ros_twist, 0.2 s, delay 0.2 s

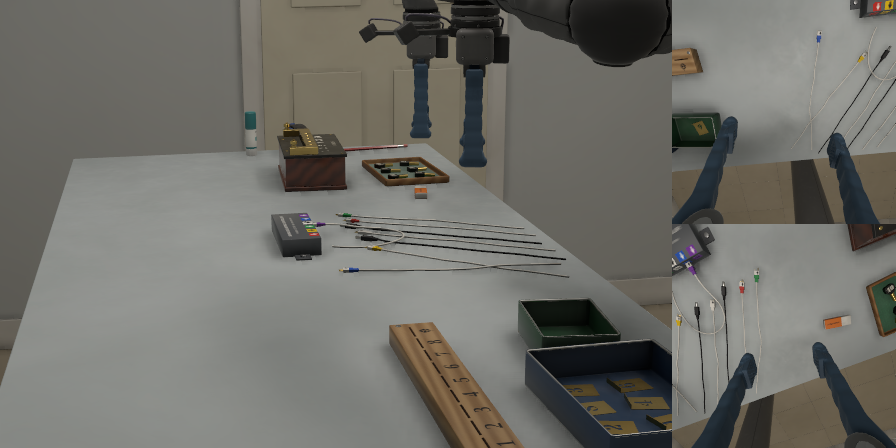R 536 -220 955, 0 0 -100, 2 -100 0, 79. L 451 196 995, 0 0 -100, 0 -100 0, 124. Camera 464 1691 1284, 11 -96 -26, -99 -11 -1

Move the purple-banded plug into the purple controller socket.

right_twist: {linear: {x: 0.136, y: 0.154, z: -0.087}, angular: {x: -0.01, y: -0.01, z: 0.24}}
right_gripper: {position: 0.011}
left_twist: {linear: {x: 0.000, y: 0.000, z: 0.000}, angular: {x: 0.00, y: 0.00, z: 0.00}}
left_gripper: {position: 0.124}
